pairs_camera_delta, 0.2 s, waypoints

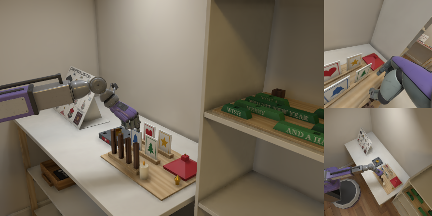R -125 84 1257, 10 82 57, 91 16 -39, 21, tips 15 20 122, 15 75 123, 6 37 86, -8 31 78, -18 32 69. Base. Camera 1494, 1 -94 -35

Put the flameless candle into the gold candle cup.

position x=+40 y=+35 z=-94 rotation rx=+7.5 ry=-3.2 rz=-4.7 grip=+7 thumb thumb_x=+0 thumb_y=-5 thumb_z=+0 index index_x=+0 index_y=+4 index_z=+0 middle middle_x=+0 middle_y=+0 middle_z=+0 ring ring_x=+0 ring_y=+0 ring_z=+0 little little_x=+0 little_y=+1 little_z=+2 | base forward=+0 left=+1 turn_left=+0.0
